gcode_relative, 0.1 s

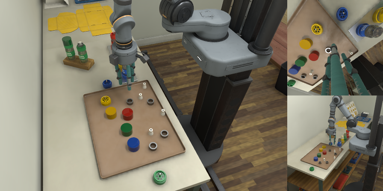R 434 -2 99, -1 -1 -100, 1 -100 1, 48. Base. Camera 588 718 766, -21 -67 -71, -95 31 0

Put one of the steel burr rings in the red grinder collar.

G91 G1 X0.7 Y9.6 Z-12.6
